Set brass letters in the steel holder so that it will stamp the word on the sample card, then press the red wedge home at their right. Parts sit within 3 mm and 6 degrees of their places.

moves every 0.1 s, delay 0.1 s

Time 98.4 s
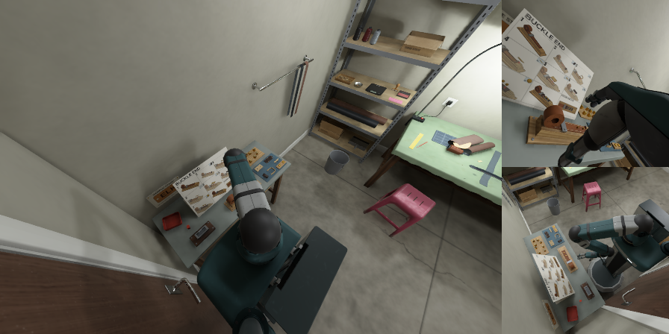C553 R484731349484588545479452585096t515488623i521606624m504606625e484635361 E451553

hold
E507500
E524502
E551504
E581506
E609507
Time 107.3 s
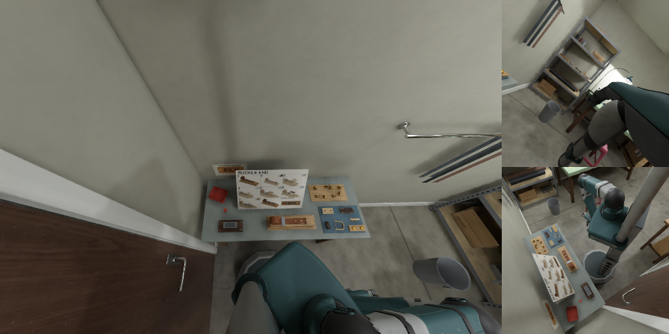C560 R621728220548588505588452500096t515488623i521606624m504606625e633632216 E555560

hold
hold
hold
hold
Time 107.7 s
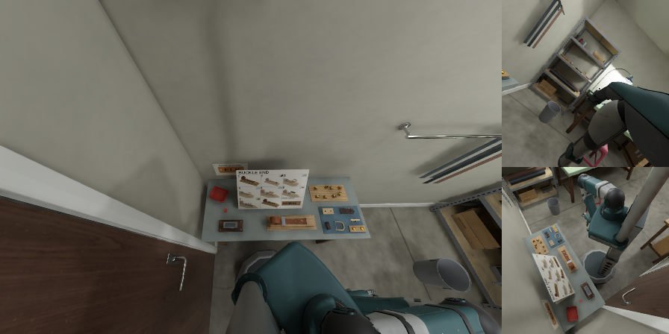C560 R621729220548588505588452500096t515488623i521606624m504606625e633632216 E555560

Ri499500500m500492500
Ri497500500m500470494
Ri495500500m501447474
Ri495500500m502449454
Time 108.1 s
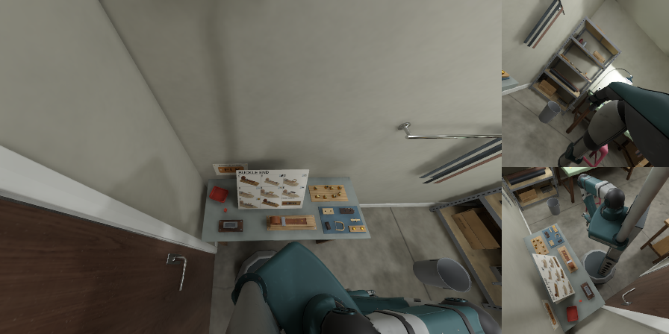C560 R621729220548588505588452500086t515488623i518605624m505573617e633632216 E555560

Rm502471458
Rm501491476
Rm500499492
Rm500500497
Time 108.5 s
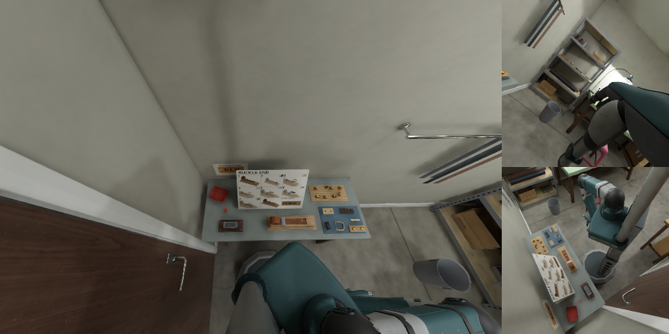C560 R621729220548588505588452500071t515488623i515605624m506544576e633632216 E555560

hold
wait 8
R502498503503500500500t500509502i500485502
R505497507506501499500t500512502i500483502
R508495512510501499500t500513501i500485501
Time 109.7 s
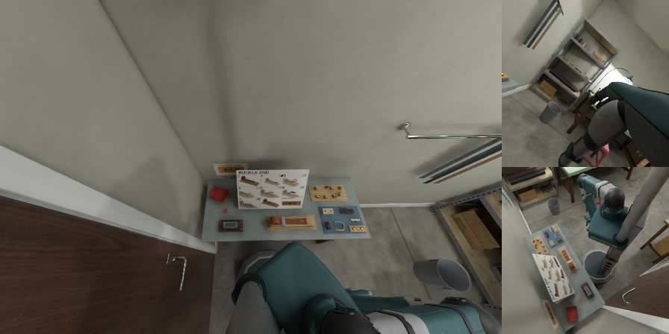C560 R622728222548587508588452497058t515495625i515593626m506544574e633632218 E555560

R512492517514501499500t500510500i500489500
R515489524518500500500t500509500i500490500
R518488531521500502500t500510500i500489500
R518487535521499504500t500510500i500489500
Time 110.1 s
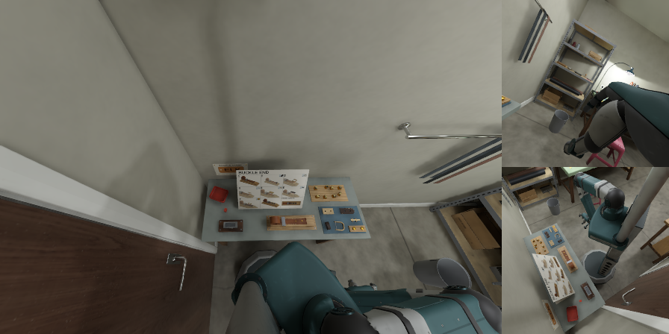C560 R628724232548583529588455485038t515508625i515579626m506544574e633625226 E555560

R518487538520498505500t500509500i500495500
R516487541519497506500t500509500i500494500
R516486544517497508500t500509500
R515486546515496510500t500501499i500493499
